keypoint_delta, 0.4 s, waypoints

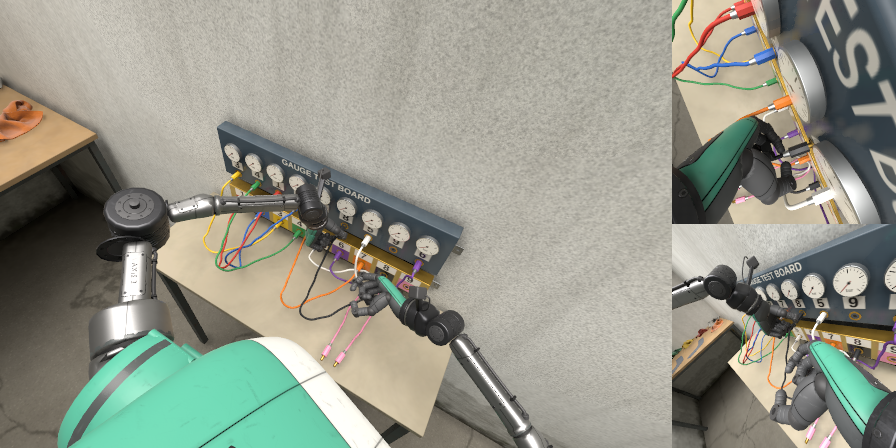R 90 701 359, -88 47 -2, 5 14 99, 15, tips 17 26 106, 17 69 108, 6 43 74, -10 41 66, -21 39 60. L 72 752 559, 75 66 -2, 62 -71 -35, 5, tips 18 -31 107, 18 -60 108, 7 -43 74, -10 -40 66, -22 -39 59. Base. Camera 967, 7 77 63, 100 -8 0

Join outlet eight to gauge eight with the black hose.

R500500500499499495500500504t500500500i500500500m500500500r500500500l499501499 L500500500497503501503497498t500495500i500501500m500500500r500500500l501500499
